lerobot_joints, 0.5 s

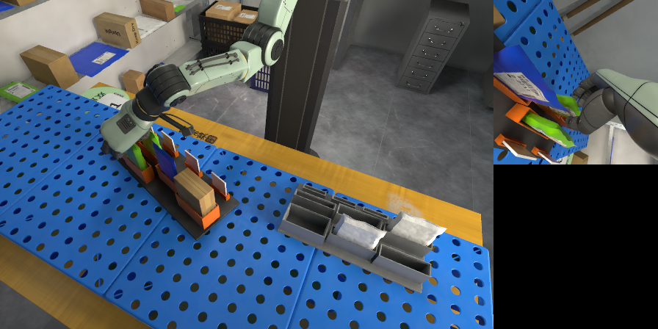R joints 21 28 76 -37 -78 -5, 616 -362 222, -44 -47 -77, 83 -53 -16, 33, tips 20 30 148, 31 82 150, 8 82 150, -13 49 79. Torso joints 730. Camera 1048 94 774, -62 -18 -76, -29 96 1
{"j1.pos": 21.1, "j2.pos": 28.3, "j3.pos": 75.5, "j4.pos": -37.3, "j5.pos": -78.0, "j6.pos": -5.4, "grip.pos": 29, "thumb_x.pos": 19.6, "thumb_y.pos": 29.8, "thumb_z.pos": 148.2, "index_x.pos": 30.8, "index_y.pos": 82.4, "index_z.pos": 149.7, "middle_x.pos": 8.1, "middle_y.pos": 81.9, "middle_z.pos": 149.6, "ring_x.pos": -13.3, "ring_y.pos": 48.6, "ring_z.pos": 79.3, "t1.pos": 730.0}

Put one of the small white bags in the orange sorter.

{"j1.pos": 20.3, "j2.pos": 29.2, "j3.pos": 81.8, "j4.pos": -37.0, "j5.pos": -84.2, "j6.pos": -9.1, "grip.pos": 29, "thumb_x.pos": 19.7, "thumb_y.pos": 29.9, "thumb_z.pos": 148.2, "index_x.pos": 30.8, "index_y.pos": 82.5, "index_z.pos": 149.7, "middle_x.pos": 8.1, "middle_y.pos": 82.0, "middle_z.pos": 149.6, "ring_x.pos": -13.2, "ring_y.pos": 48.6, "ring_z.pos": 79.5, "t1.pos": 730.0}
